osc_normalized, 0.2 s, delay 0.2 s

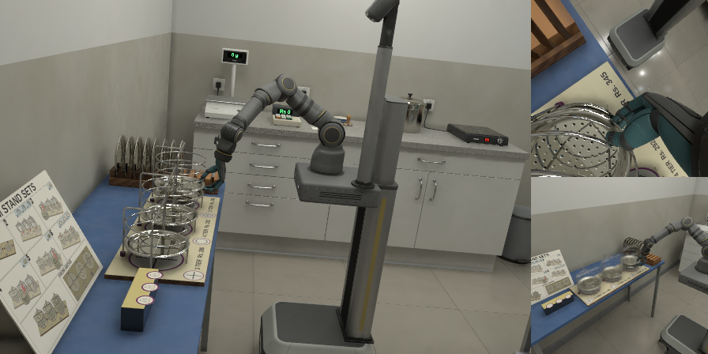R 533 226 915, 79 11 -60, -60 -4 -80, 15, tips 13 25 104, 18 53 105, 3 53 105. Base. Camera 412 2054 1511, -5 -96 -29, -99 2 10

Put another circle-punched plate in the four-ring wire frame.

[-0.162, -0.007, 0.073, 0.012, -0.002, -0.013, 0.62, 0.000, 0.000, 0.000, 0.000, 0.000, 0.000, 0.000, 0.000, 0.000, 0.000, 0.000, 0.000]
